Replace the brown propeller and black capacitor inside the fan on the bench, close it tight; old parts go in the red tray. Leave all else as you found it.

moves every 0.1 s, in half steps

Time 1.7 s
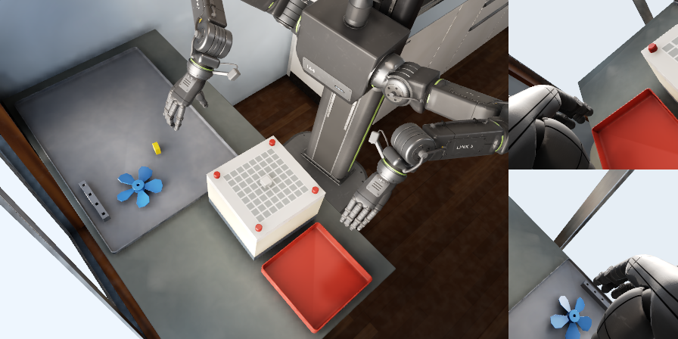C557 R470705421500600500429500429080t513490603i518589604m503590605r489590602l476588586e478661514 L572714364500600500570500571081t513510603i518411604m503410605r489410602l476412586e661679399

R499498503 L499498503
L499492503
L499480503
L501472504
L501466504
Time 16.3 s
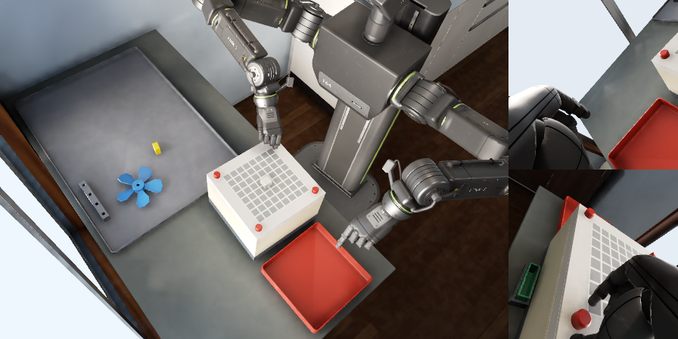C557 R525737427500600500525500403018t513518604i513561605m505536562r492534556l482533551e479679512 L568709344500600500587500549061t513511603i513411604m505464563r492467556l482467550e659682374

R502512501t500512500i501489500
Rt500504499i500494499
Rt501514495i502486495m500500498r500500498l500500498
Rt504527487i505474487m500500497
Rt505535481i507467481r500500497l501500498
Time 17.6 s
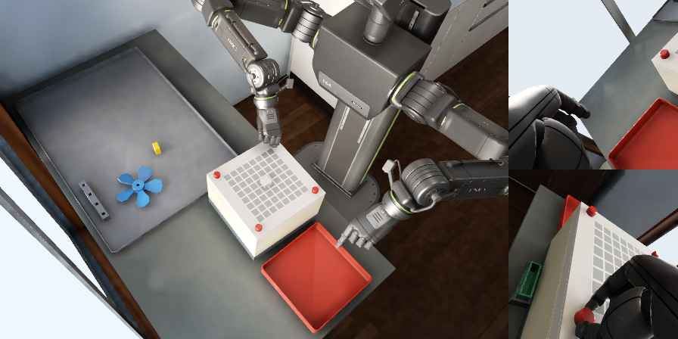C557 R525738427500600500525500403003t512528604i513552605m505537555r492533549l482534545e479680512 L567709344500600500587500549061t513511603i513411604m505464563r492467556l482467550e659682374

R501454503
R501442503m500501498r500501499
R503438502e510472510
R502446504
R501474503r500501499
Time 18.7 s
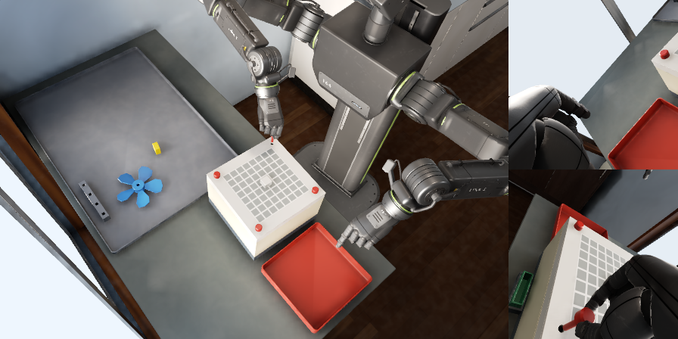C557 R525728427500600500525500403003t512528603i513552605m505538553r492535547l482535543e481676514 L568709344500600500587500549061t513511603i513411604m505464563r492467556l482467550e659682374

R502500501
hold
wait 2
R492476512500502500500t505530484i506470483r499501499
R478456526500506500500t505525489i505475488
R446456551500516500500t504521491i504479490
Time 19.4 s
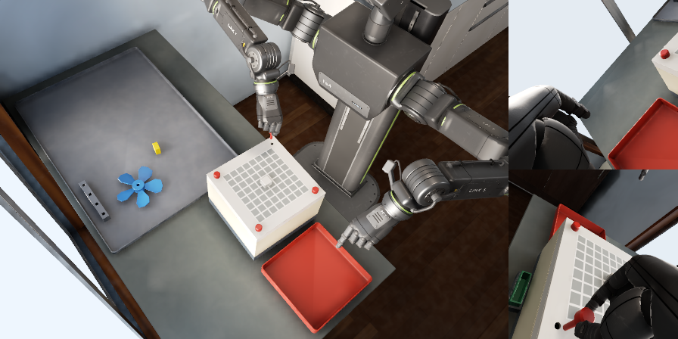C557 R523725429500600500523500403004t513528604i513552605m505538553r491536547l482535543e481675516 L568709344500600500587500549061t513511603i513411604m505464563r492467556l482467550e659682374

R416472574500524500500t503518493i503482493e500526607
R390494583500530500500t501516494i503484494e503544620
R374510581500532500500t501515495i503485495e507556618
R369520578500530500500t500514496i502486495e511564612
R368524577502530501500t500513496i502487495e515566602
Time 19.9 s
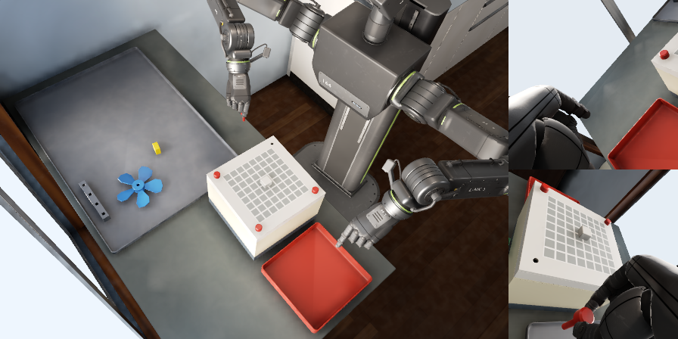C557 R501724443501600499504499400005t514527604i513552605m505538553r491536547l482535543e482683538 L567709344500600500587500549061t513511603i513411604m505464563r492467556l482467550e659682374

R372528585502528501500e522568595
R378528591502528501500t500512496i502488496e529566592
R385528598502532501500e536566590
R390528604502538501500e544562585
R396528610502540501500
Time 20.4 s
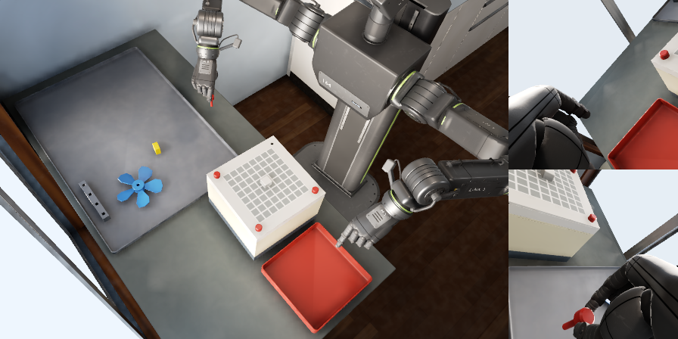C557 R480729460501600500485500401005t513527604i513552605m505538553r491536547l482535543e488697556 L567709344500600500587500549061t513511603i513411604m505464563r492467556l482467550e659682374

R399530613502538501500i502488496
R400530616502538501500t500511496
R400530616502536501500
R398530617502536501500
R400530618502536501500
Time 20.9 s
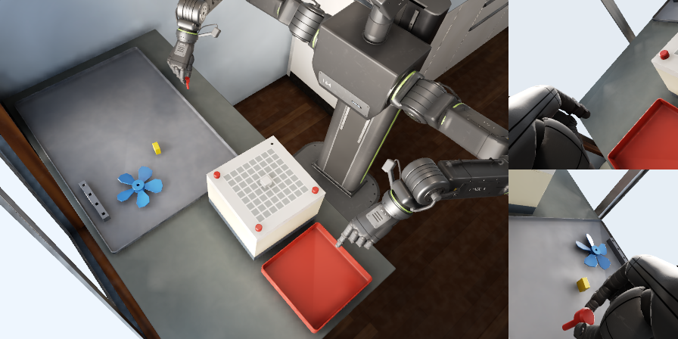C557 R458735484501600499458500409005t513527604i513552605m505538553r491536547l482535543e498708569 L567709344500600500587500549061t513511603i513411604m505464563r492467556l482467550e659682374

R400530618502536501500e536534529
R400528618502536501500e530530523
R401530617502536501500e523526516
R400530616503536502500
R400530616503536502500
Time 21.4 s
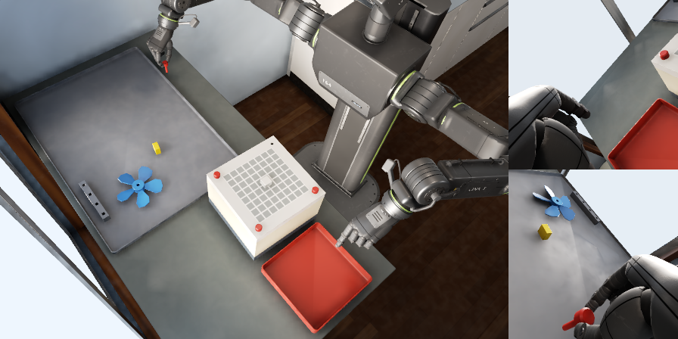C557 R438741507501600499438500422005t513527604i513552605m505538553r491536547l482535543e504714574 L567709344500600500587500549061t513511603i513411604m505464563r492467556l482467550e659682374

R400530618502538501500
R400528618501538503500
R401530617501536503500e488496492
R409540605503532502500
R424552591503528502500
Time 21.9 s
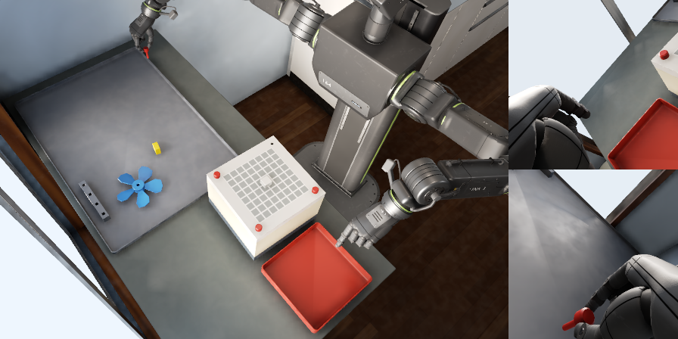C557 R420747527501600499423500437005t513527604i513552605m505538553r491536547l482535543e503714574 L567709344500600500587500549061t513511603i513411604m505464563r492467556l482467550e659682374

R448564562503520502500
R474566535
R490550515
hold
hold
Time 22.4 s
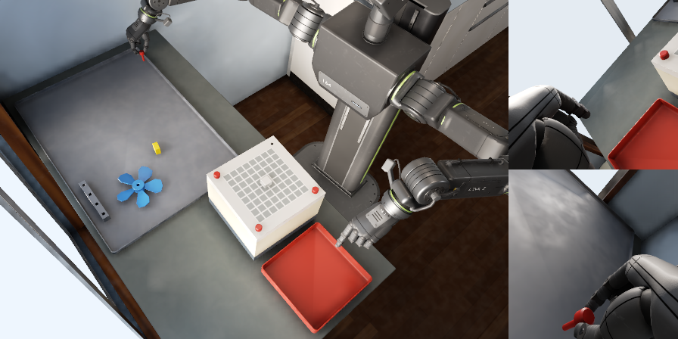C557 R414758535500600500417500444005t513527604i513552605m505538553r491536547l482535543e502713573 L567709344500600500587500549061t513511603i513411604m505464563r492467556l482467550e659682374

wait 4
R503498499
R502496497
hold
hold
R503498499
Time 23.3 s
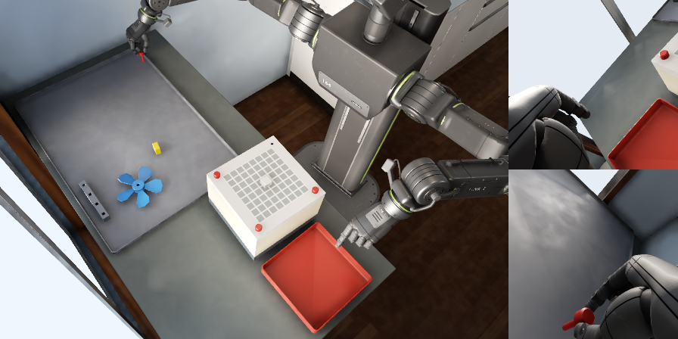C557 R414758534500600500417500444005t513527604i513552605m505538553r491536547l482535543e502713573 L567709344500600500587500549061t513511603i513411604m505464563r492467556l482467550e659682374

hold
hold
B499499503
B498495511
B496489523
B494482535
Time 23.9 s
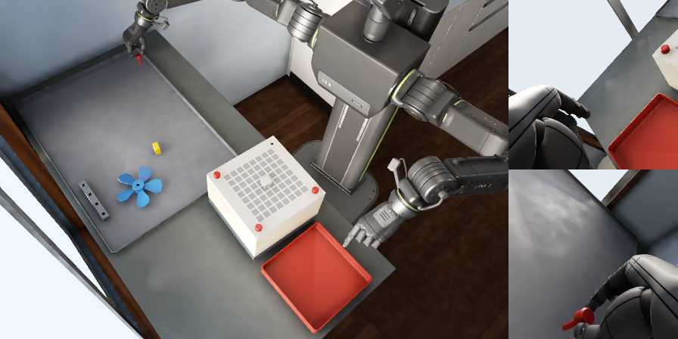C557 R411758528500600501420500440005t513527604i513552605m505538553r491536547l482535543e499713572 L573709345500600500585500553061t513511603i513411604m505464563r492467556l482467550e661682378

B491476547
B490471557
B489468566
B488465572
B487462577
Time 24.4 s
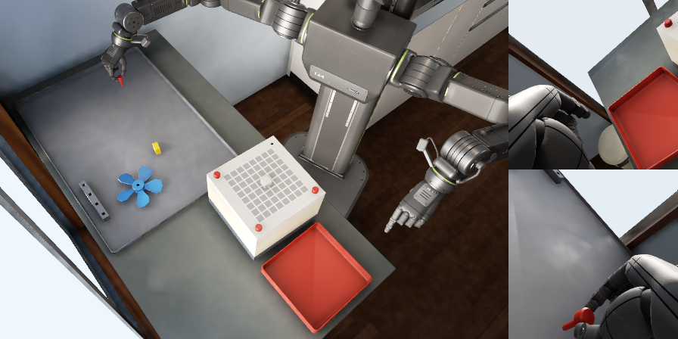C557 R400758504500600500433500426005t513527604i513552605m505538553r491536547l482535543e476713562 L594709356500600500573500568061t513511603i513411604m505464563r492467556l482467550e676682406

B487460580
B487459582
B487460581
B488461578
B488464572
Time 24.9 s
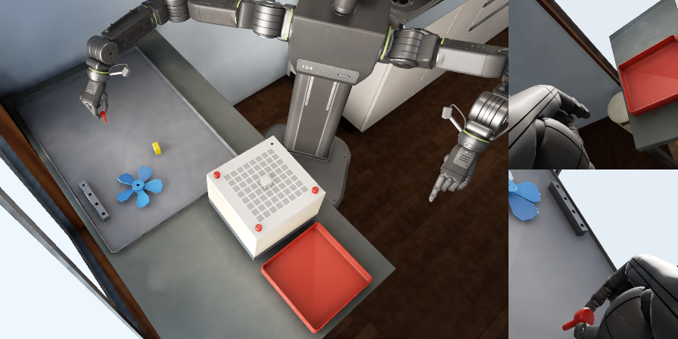C557 R393758461500600500460500409005t513527604i513552605m505538553r491536547l482535543e449713542 L624709381500600500548500588061t513511603i513411604m505464563r492467556l482467550e685682450

B489467565
B490472557
B492477547
B494483536
B496488524
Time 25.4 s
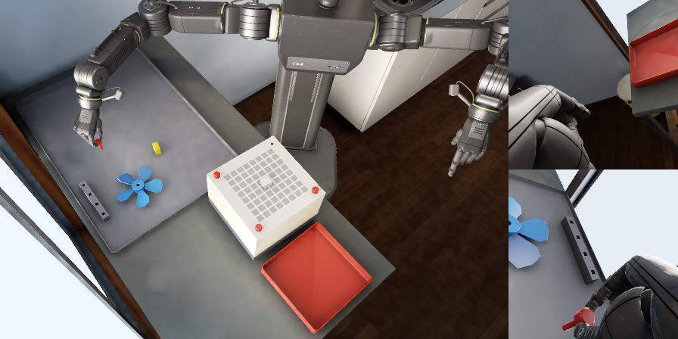C557 R395758436500600500476500403005t513527604i513552605m505538553r491536547l482535543e435713525 L636709398500600500532500595061t513511603i513411604m505464563r492467556l482467550e684682480

B498494512
hold
hold
hold
hold
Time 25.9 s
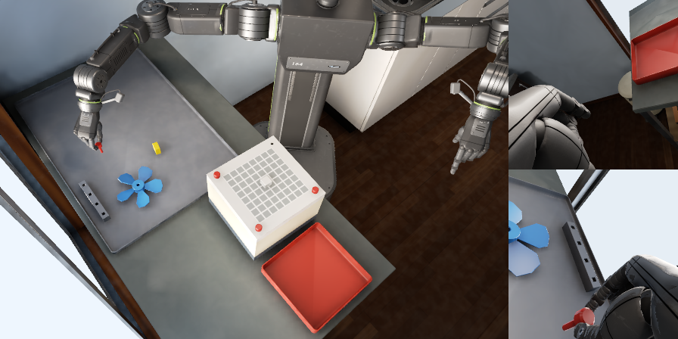C557 R395758434500600500477500403005t513527604i513552605m505538553r491536547l482535543e434713523 L637709399500600500531500595061t513511603i513411604m505464563r492467556l482467550e684682483

hold
R498476492500502500500
R494456481500506500500
R489452463500518500500
R484462448500532500500
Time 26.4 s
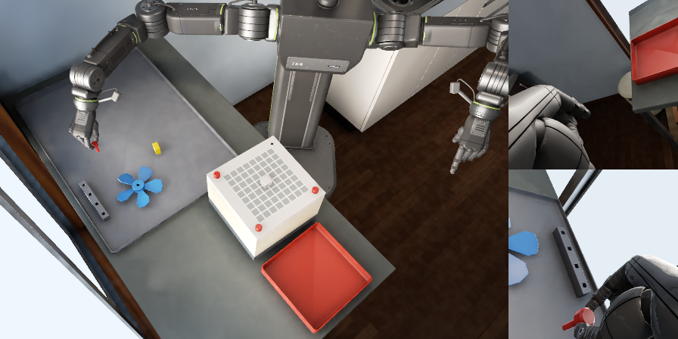C557 R394753431500600500472501404005t513527604i513552605m505538553r491536547l482535543e434711520 L637709399500600500531500595061t513511603i513411604m505464563r492467556l482467550e684682483

R476474434500544500500
R472482422499548502500
R470484417499550502500
R472488416499550502500
R474500422499546502500
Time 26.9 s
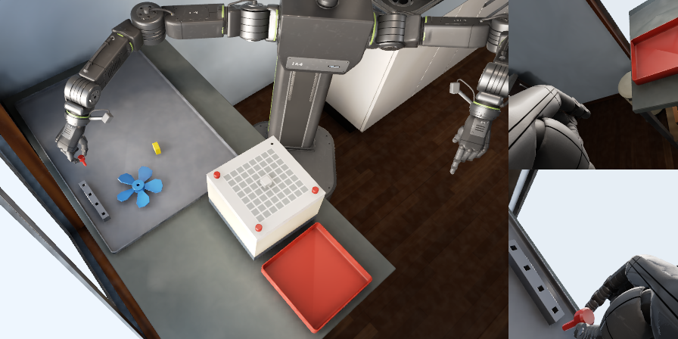C557 R388750416500600501443501418005t513527604i513552605m505538553r491536547l482535543e434703504 L637709399500600500531500595061t513511603i513411604m505464563r492467556l482467550e684682483

R479518435499538502500
R486542456499526502500
R493556479
R497546495
R498526500500502500500
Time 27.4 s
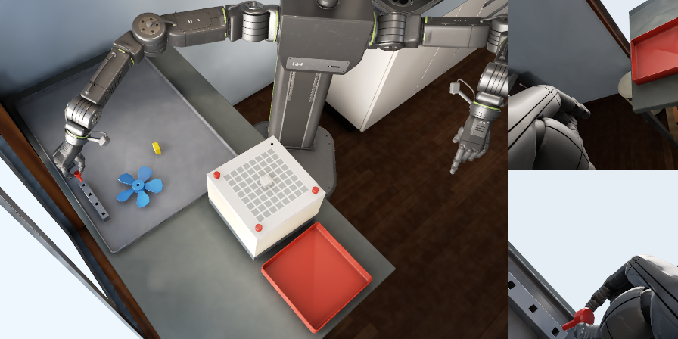C557 R386758408500600500432500427005t513527604i513552605m505538553r491536547l482535543e437702491 L637709399500600500531500595061t513511603i513411604m505464563r492467556l482467550e684682483

hold
hold
R502498501
hold
R505506503
R507518503499500502500
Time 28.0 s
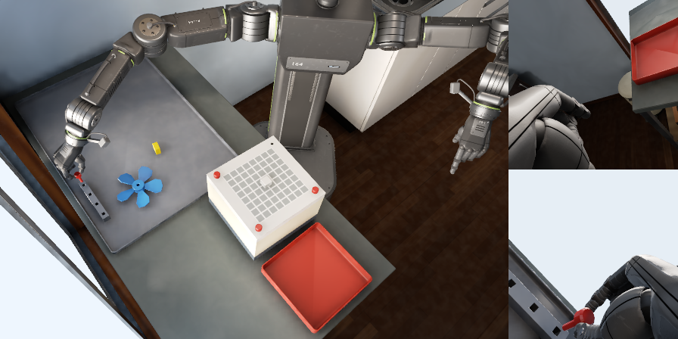C557 R385759408500600500432500427005t513527604i513552605m505538553r491536547l482535543e437702490 L637709399500600500531500595061t513511603i513411604m505464563r492467556l482467550e684682483

R507526503
R502524501
R499518502
R496512501
R496512501
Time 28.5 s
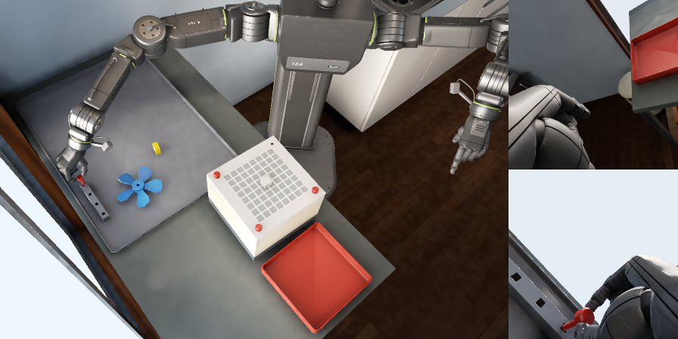C557 R386763408499600500432499427005t513527604i513552605m505538553r491536547l482535543e437703490 L637709399500600500531500595061t513511603i513411604m505464563r492467556l482467550e684682483

R498514500
R500514502
hold
hold
hold
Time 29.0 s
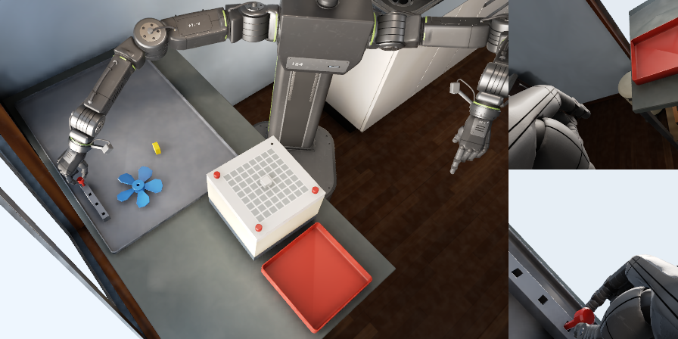C557 R385766408499600500432499427005t513527604i513552605m505538553r491536547l482535543e437704489 L637709399500600500531500595061t513511603i513411604m505464563r492467556l482467550e684682483

hold
R502510501t500505499i501494498
R502520501t499500500i500499500
R502522501t500499500i500501500
R500512502t500499500i500502500
R500492502t500498500i500502500
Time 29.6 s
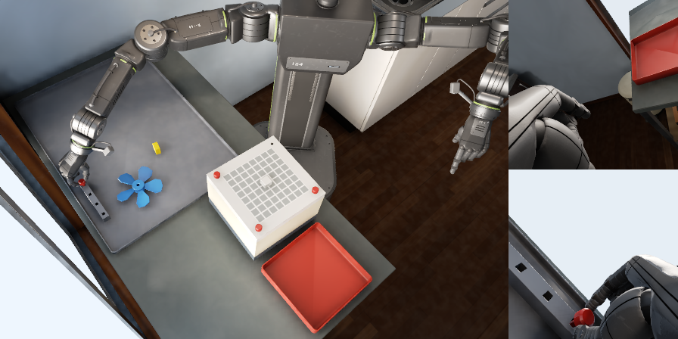C557 R385769408499600500432499427008t512525604i513554605m505538553r491536547l482535543e437705488 L637709399500600500531500595061t513511603i513411604m505464563r492467556l482467550e684682483

R502476501t500498500i500503500
R503468503t501493500i500507500m500499504r500499503l500500501
R507466503500498500500t501493500m500499506l500498504
R527466500500494500500t500494500i500505500m500499506r500498506l500499503
R554464496500486500500m500500505r500500504
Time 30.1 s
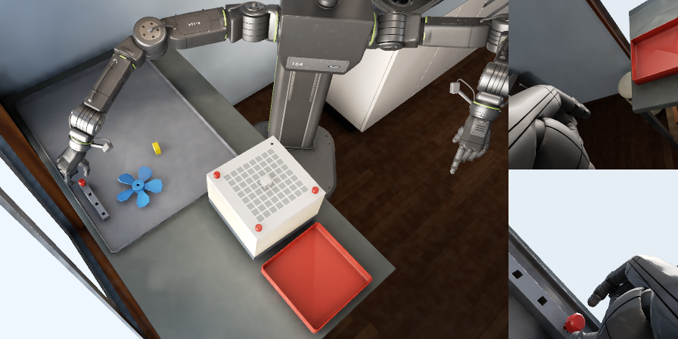C557 R386765408499600500432499427017t513518604i513561605m505536557r491535549l481533546e437704490 L637709399500600500531500595061t513511603i513411604m505464563r492467556l482467550e684682483

R586458492500476500500m500500504r500500503l501500501
R611452491500470500500r500500502l501500501
R626446487500466498500l500500501
R633444488500464498500r500500502l500500501
R637444487500462498500l500500501
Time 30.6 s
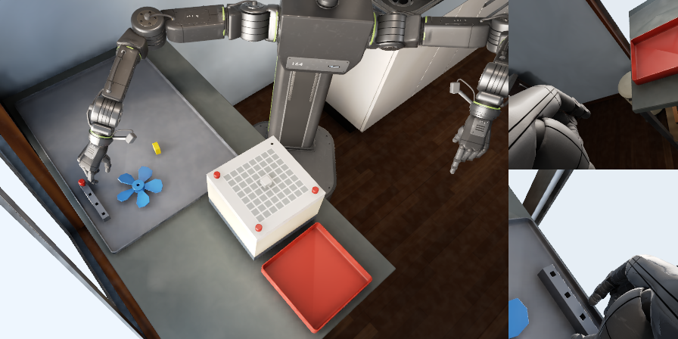C557 R406755406499600500447499415020t513516604i513563605m505536562r491534554l482533548e435703499 L637709399500600500531500595061t513511603i513411604m505464563r492467556l482467550e684682483

R637444487501462498500r500500501l500500501e501488512
R637444487502462500500r500499501l500500501e500484502
R637444487501462498500e503482493
R637444489500462498500l501500501e503484487
R637446489501462498500e506480480
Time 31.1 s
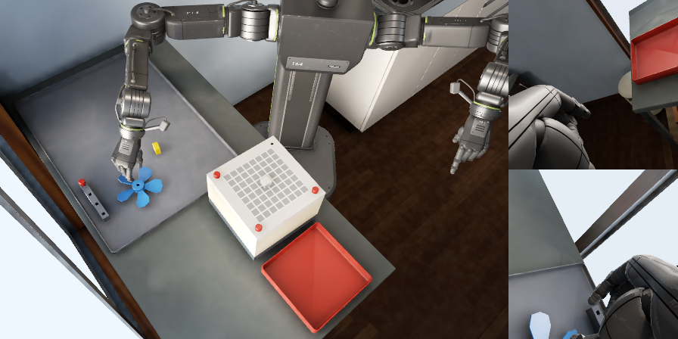C557 R433744403499600500470499404020t513516604i513563605m505536562r491534556l482533549e434700500 L637709399500600500531500595061t513511603i513411604m505464563r492467556l482467550e684682483

R637446489502462500500e508476472
R637446487502462500500e510474465
R633448488501462498500e513470460
R629452489500460498500e515466460
R631460488500462498500e518466455
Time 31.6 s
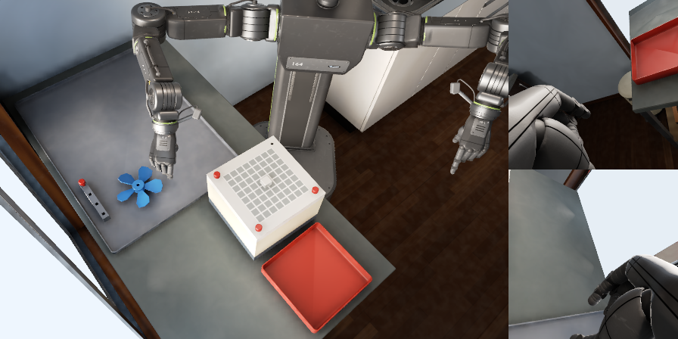C557 R457735400499600500493500400020t513516604i513563605m505536562r491533556l482533549e436695494 L637709399500600500531500595061t513511603i513411604m505464563r492467556l482467550e684682483

R633470488500464498500
R631488488501466498500
R621506488501468498500
R586530492
R551546496500488498500
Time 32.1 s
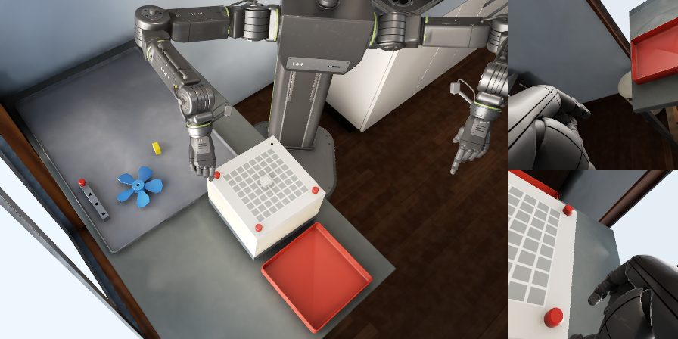C557 R483732397499600501518501402020t513516604i513563605m505536562r491533556l482533549e441690484 L637709399500600500531500595061t513511603i513411604m505464563r492467556l482467550e684682483

R521540501
R505524503
hold
hold
R500500502
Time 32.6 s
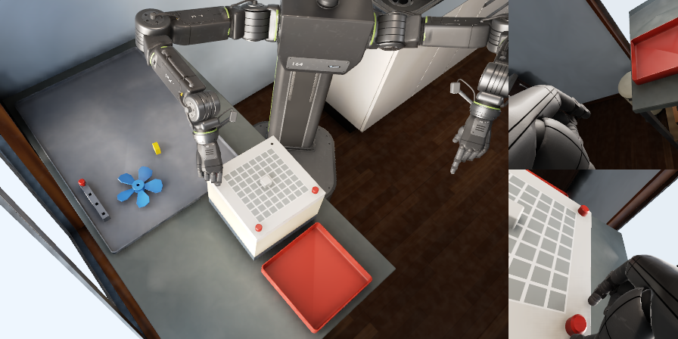C557 R486738397500600500520500402020t513516604i513563605m505536562r491533556l482533549e441692483 L637709399500600500531500595061t513511603i513411604m505464563r492467556l482467550e684682483

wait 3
R499500502
hold
hold
R500482508
R501468512
R502482516
R502506516
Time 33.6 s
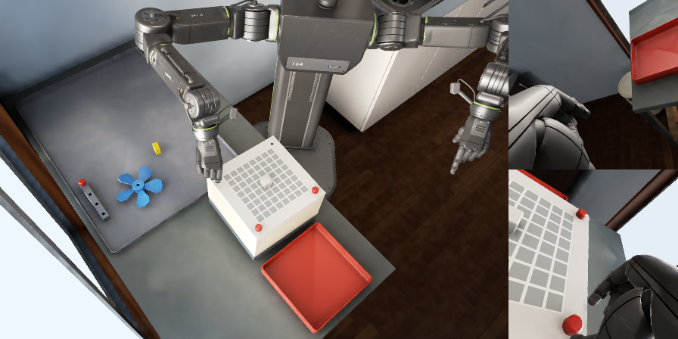C557 R486735397500600500520500402020t513516604i513563605m505536562r491533556l482533549e440692484 L637709399500600500531500595061t513511603i513411604m505464563r492467556l482467550e684682483

R501520512
hold
hold
hold
hold
R502506501t500502500i500498500
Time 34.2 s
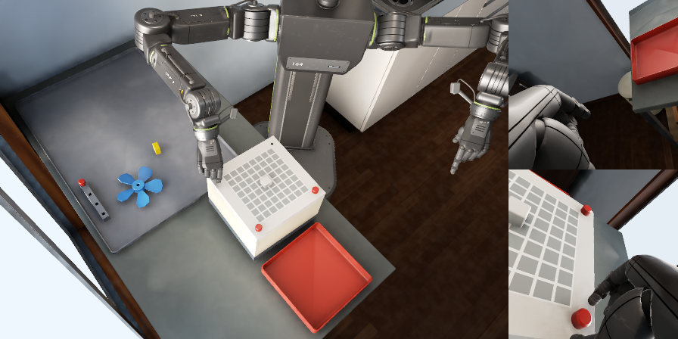C557 R486737399500600500520500402020t513516604i513563605m505536562r491533556l482533550e440693485 L637709399500600500531500595061t513511603i513411604m505464563r492467556l482467550e684682483

R502510501t500508500i500493500
R502510501t500511500i500489500e503494495
Rt500511500i500489500
Rt500503499i500496499r500500499
Rt501513495i502486495m500500498r500500498l500500499
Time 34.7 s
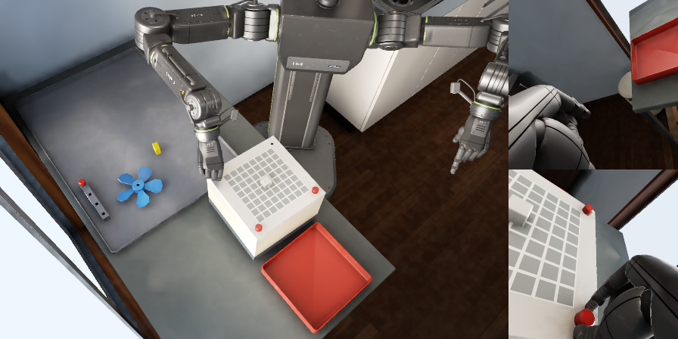C557 R487738399500600500520500402006t512526605i513554606m505536562r491533556l482533549e440692485 L637709399500600500531500595061t513511603i513411604m505464563r492467556l482467550e684682483

Rt503526488i505474487m500500497r500500497l500500498
Rt505534482i507468481
Rt505533482m500500497r500500497l501500498
Rt506534481i507468481l501501498
Rm500500497r500500498
Rt506533482r500500498l500500498
R500492502
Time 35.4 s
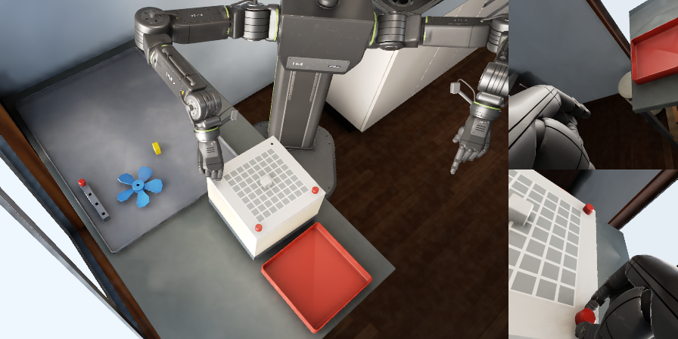C557 R487739399500600500520500402003t512528603i513551604m505536556r492533550l482534545e440692485 L637709399500600500531500595061t513511603i513411604m505464563r492467556l482467550e684682483

R500482502m500500498r500500498l500500498
R500468502
R500454502
R500440502t505534481m500501498r500501499l500501499
R503436503
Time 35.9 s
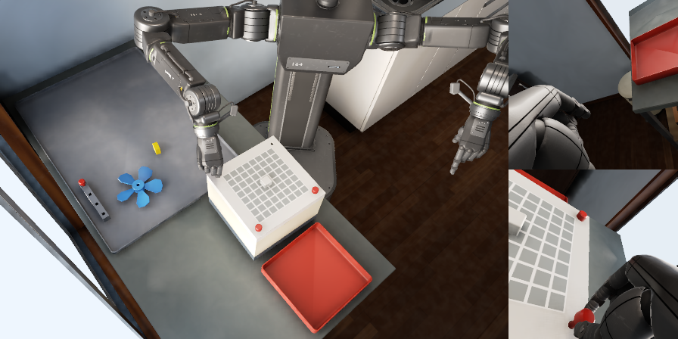C557 R486734399500600500520500402003t513528604i513551604m505537554r492534549l482534544e440691485 L637709399500600500531500595061t513511603i513411604m505464563r492467556l482467550e684682483

R503452503
hold
Rr500501499
R498498500
hold
hold
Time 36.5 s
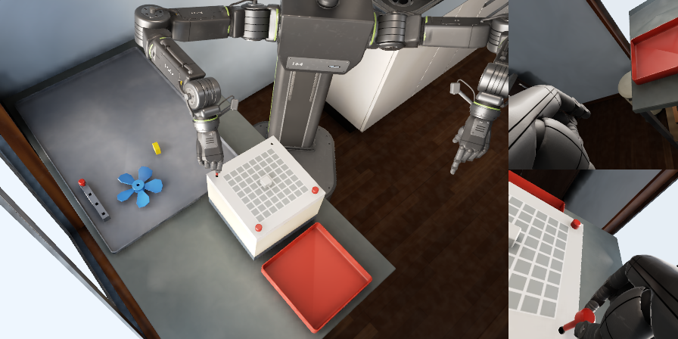C557 R487728399500600500520500402004t513528603i513551604m505538553r492535547l482535543e441689485 L637709399500600500531500595061t513511603i513411604m505464563r492467556l482467550e684682483

R490476502t503528486i505474486r500501499
R474458502500504502500t503523490i504478490
R439456504500516500500t502520492i503481492
R407470505500530500500t502518493i502483493
R384490504500538500500t502516494i503485494e484512537
